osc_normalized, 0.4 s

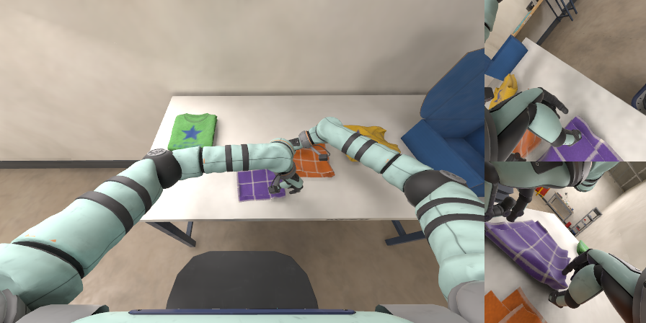R 519 -148 34, 0 26 -97, 0 97 26, 22, tips 13 15 105, 13 63 105, 5 37 63. L 378 -153 35, 1 21 -98, 3 98 21, 22, tips 13 -16 104, 13 -63 105, 6 -37 63. Base. Head 0 48. Camera 133 -2 565, 58 0 -82, 0 -100 0

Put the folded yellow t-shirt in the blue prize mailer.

[-0.003, -0.003, 0.032, -0.006, 0.001, -0.007, 0.43, 0.000, 0.000, 0.000, 0.000, 0.000, 0.000, 0.000, 0.000, 0.000, -0.006, 0.009, 0.032, -0.006, 0.001, 0.000, 0.45, 0.000, 0.000, 0.000, 0.000, 0.000, 0.000, 0.000, 0.000, 0.000, 0.000, 0.000, 0.000, 0.000, 0.000]
